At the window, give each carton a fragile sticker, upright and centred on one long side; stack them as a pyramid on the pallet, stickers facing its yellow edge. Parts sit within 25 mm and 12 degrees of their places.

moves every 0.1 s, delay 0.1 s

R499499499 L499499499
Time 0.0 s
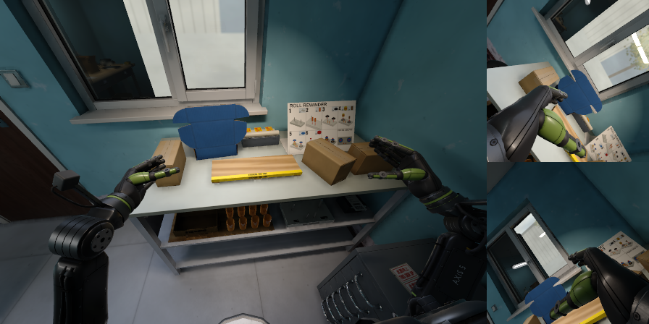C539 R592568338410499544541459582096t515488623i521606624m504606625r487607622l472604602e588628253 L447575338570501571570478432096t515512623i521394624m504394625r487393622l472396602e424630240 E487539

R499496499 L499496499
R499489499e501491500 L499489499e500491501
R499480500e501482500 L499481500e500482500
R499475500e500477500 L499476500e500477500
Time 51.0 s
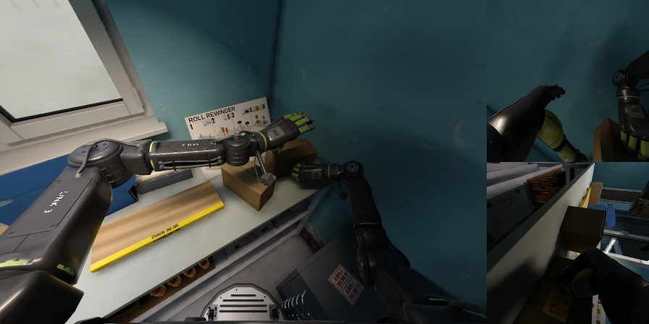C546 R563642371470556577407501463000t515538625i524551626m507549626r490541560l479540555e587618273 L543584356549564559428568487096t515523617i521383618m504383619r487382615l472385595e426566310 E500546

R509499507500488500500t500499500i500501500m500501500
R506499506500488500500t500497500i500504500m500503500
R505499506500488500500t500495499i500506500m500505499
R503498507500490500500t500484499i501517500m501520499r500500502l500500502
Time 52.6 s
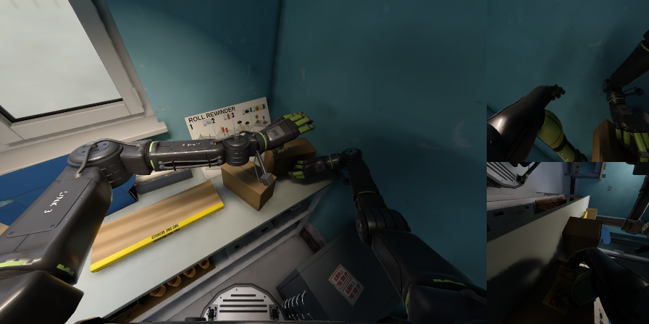C546 R564643376453561564420502440043t515522624i524578625m506583625r490540562l479540557e586601292 L543584356549564559428568487096t515523617i521383618m504383619r487382615l472385595e426566310 E500546

R497496501490500490500t500493500i500499500m500494500r500500502l500500502
R497497501490500490500m500495500r500499503l500500503
R497496501491500490500t499492500l500500502
R497496501491500490500i500501500r500500502l500500502
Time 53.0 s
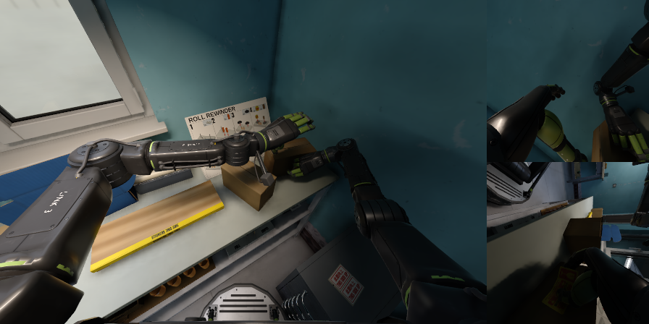C546 R564642377461574555421504439044t516519624i524577625m506579625r490540564l478540558e585597296 L543584356549564559428568487096t515523617i521383618m504383619r487382615l472385595e426566310 E500546

R498497500494500494500t499496500
hold
hold
hold
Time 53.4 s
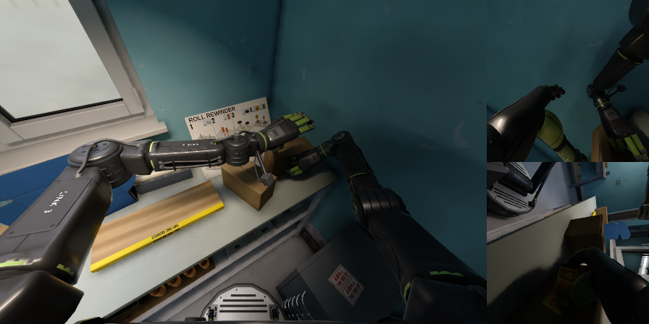C546 R564642377468582548421505439047t515515624i524577625m506578625r490540565l478540560e583593299 L543584356549564559428568487096t515523617i521383618m504383619r487382615l472385595e426566309 E500546

hold
Rt499500500
Rt499501500
R499498497t499501501
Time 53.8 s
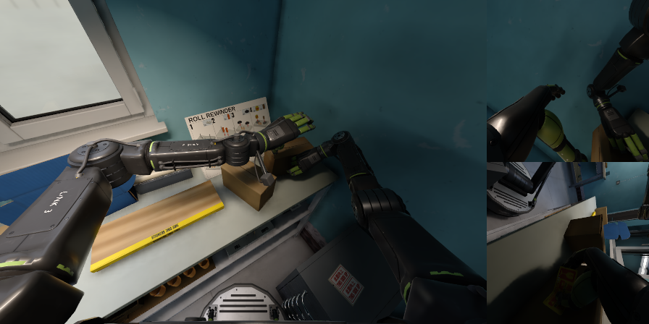C546 R564642377468582548421505439048t515514624i524577625m506578625r490540566l478540560e583593299 L543584356549564559428568487096t515523617i521383618m504383619r487382615l472385595e426566309 E500546

hold
Rt500501500
hold
Rt500495499i501508500m500506500
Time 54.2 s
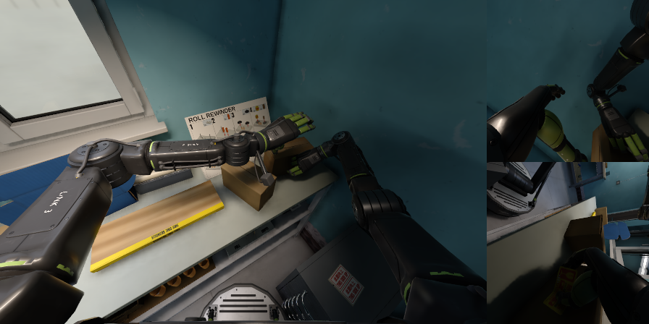C546 R564642377468582548421505439047t515516625i524577625m506578625r490540566l478540560e583593299 L543584356549564559428568487096t515523617i521383618m504383619r487382615l472385595e426566309 E500546

R497499498t500492500i501511500m500508500
R496499498i501512500
R496499498t500494500i500506500
R496498499t500496500i499499500
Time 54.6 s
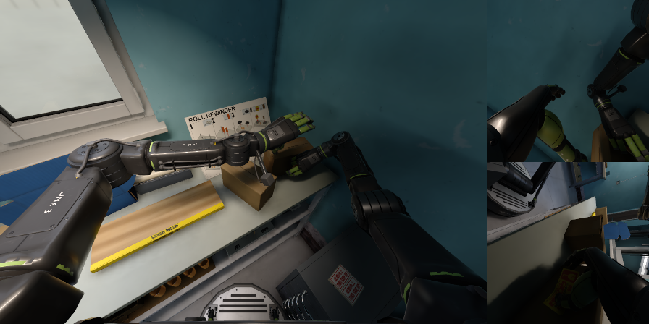C546 R563642377468582548421505439062t515510624i525589625m506585625r490540566l478540560e583594299 L543584356549564559428568487096t515523617i521383618m504383619r487382615l472385595e426566310 E500546

R496498499t499497500i499497500
R496498498
R497499498
Ri500499500
